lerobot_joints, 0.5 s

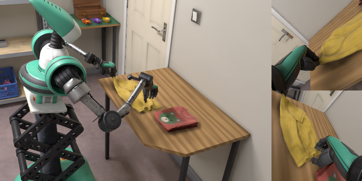R joints 45 39 -29 104 58 -77 -10, 554 -158 841, 1 -1 -100, 72 70 0, 34, tips 15 22 124, 21 71 125, 4 71 125, -12 72 122, -27 74 109. L joints 71 79 -87 134 10 -52 80, 486 223 813, 30 -1 -95, -95 9 -30, 0, tips 13 -45 123, 22 -52 126, 3 -45 123, -13 -47 122, -28 -49 110. Torso joints 191. Base. Camera -210 -1483 1799, 39 76 -51, 90 -43 5
{"right_j1.pos": 45.3, "right_j2.pos": 39.0, "right_j3.pos": -28.7, "right_j4.pos": 104.2, "right_j5.pos": 58.1, "right_j6.pos": -76.5, "right_j7.pos": -9.9, "right_grip.pos": 36, "right_thumb_x.pos": 15.4, "right_thumb_y.pos": 21.9, "right_thumb_z.pos": 124.5, "right_index_x.pos": 20.9, "right_index_y.pos": 71.3, "right_index_z.pos": 125.1, "right_middle_x.pos": 4.2, "right_middle_y.pos": 71.5, "right_middle_z.pos": 125.1, "right_ring_x.pos": -12.2, "right_ring_y.pos": 71.8, "right_ring_z.pos": 121.5, "right_little_x.pos": -27.2, "right_little_y.pos": 74.3, "right_little_z.pos": 109.0, "left_j1.pos": 70.8, "left_j2.pos": 78.8, "left_j3.pos": -87.0, "left_j4.pos": 134.0, "left_j5.pos": 10.4, "left_j6.pos": -52.2, "left_j7.pos": 79.7, "left_grip.pos": 0, "left_thumb_x.pos": 13.5, "left_thumb_y.pos": -45.4, "left_thumb_z.pos": 123.3, "left_index_x.pos": 22.0, "left_index_y.pos": -51.6, "left_index_z.pos": 126.1, "left_middle_x.pos": 3.3, "left_middle_y.pos": -45.2, "left_middle_z.pos": 123.5, "left_ring_x.pos": -12.6, "left_ring_y.pos": -46.8, "left_ring_z.pos": 121.9, "left_little_x.pos": -27.6, "left_little_y.pos": -48.6, "left_little_z.pos": 109.5, "t1.pos": 190.9, "forward.pos": 0.0, "left.pos": 0.0, "turn_left.pos": 0.0}

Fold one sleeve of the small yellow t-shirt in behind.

{"right_j1.pos": 48.7, "right_j2.pos": 38.9, "right_j3.pos": -28.6, "right_j4.pos": 97.9, "right_j5.pos": 70.0, "right_j6.pos": -80.0, "right_j7.pos": -28.9, "right_grip.pos": 36, "right_thumb_x.pos": 15.3, "right_thumb_y.pos": 22.0, "right_thumb_z.pos": 124.5, "right_index_x.pos": 20.9, "right_index_y.pos": 71.9, "right_index_z.pos": 125.3, "right_middle_x.pos": 4.0, "right_middle_y.pos": 72.3, "right_middle_z.pos": 125.0, "right_ring_x.pos": -12.2, "right_ring_y.pos": 71.9, "right_ring_z.pos": 121.5, "right_little_x.pos": -27.1, "right_little_y.pos": 74.4, "right_little_z.pos": 108.9, "left_j1.pos": 70.8, "left_j2.pos": 78.8, "left_j3.pos": -87.0, "left_j4.pos": 134.0, "left_j5.pos": 10.4, "left_j6.pos": -52.2, "left_j7.pos": 79.7, "left_grip.pos": 0, "left_thumb_x.pos": 21.4, "left_thumb_y.pos": -84.8, "left_thumb_z.pos": 97.4, "left_index_x.pos": 17.9, "left_index_y.pos": -23.6, "left_index_z.pos": 112.0, "left_middle_x.pos": 5.1, "left_middle_y.pos": -36.5, "left_middle_z.pos": 118.8, "left_ring_x.pos": -12.6, "left_ring_y.pos": -46.8, "left_ring_z.pos": 121.9, "left_little_x.pos": -27.5, "left_little_y.pos": -48.6, "left_little_z.pos": 109.5, "t1.pos": 190.9, "forward.pos": 0.1, "left.pos": 0.0, "turn_left.pos": 0.0}
